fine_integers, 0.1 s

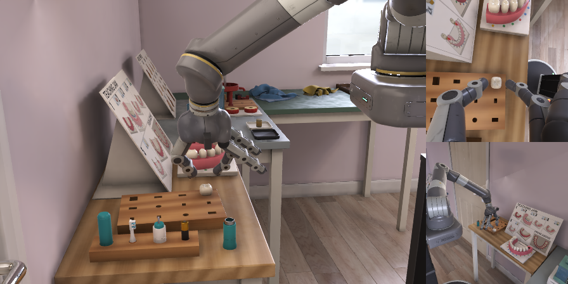R 508 72 90, 5 -44 -90, -98 -19 4, 35, tips 0 -31 176, 30 125 157, 0 28 178, -30 125 157. Base. Camera 410 1018 435, 8 -96 -28, -100 -8 -2
50791,7168,9005,21624,-17585,4618,3532,0,-3061,17600,3034,12471,15695,0,2801,17806,-3034,12456,15700,0,0,0

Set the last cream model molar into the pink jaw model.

50697,7191,8393,21646,-17569,4614,3495,0,-3021,17589,3034,12546,15674,0,2739,17805,-3034,12482,15676,19,0,-3
